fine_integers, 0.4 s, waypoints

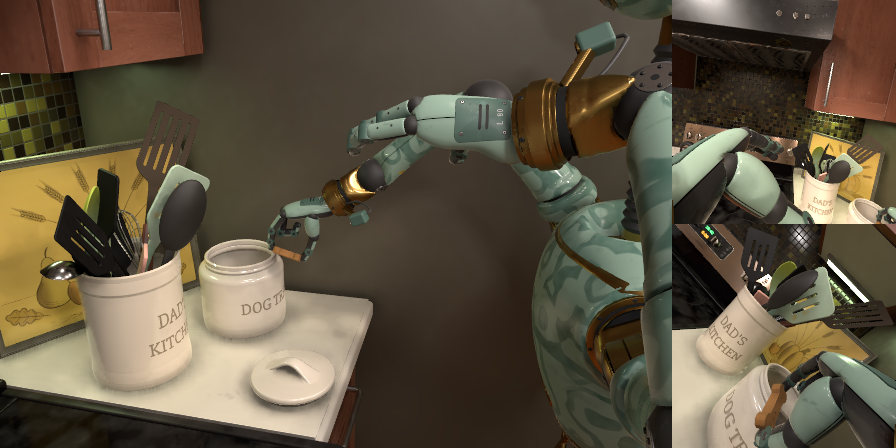R 541 -198 168, 32 5 -94, 94 9 33, 31, tips 11 9 105, 13 66 105, 6 38 53. L 301 139 437, 49 -71 -50, -87 -43 -23, 81, tips 13 10 103, 18 -89 104, 3 -89 105. Camera 250 625 548, 22 -91 -36, -97 -24 -1
54137,-19788,16806,19502,21578,3838,3063,1136,886,10450,1295,6616,10532,557,3802,5271,30144,13859,43652,19995,-14322,13346,8060,1268,1026,10333,1783,-8897,10429,343,-8946,10526

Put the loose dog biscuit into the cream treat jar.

57412,-20771,17887,22707,19241,5266,1612,1189,2385,10334,1388,5287,10324,557,3804,5262,30153,13798,43673,20003,-14331,13354,8060,1268,1026,10333,1783,-8897,10429,343,-8946,10527
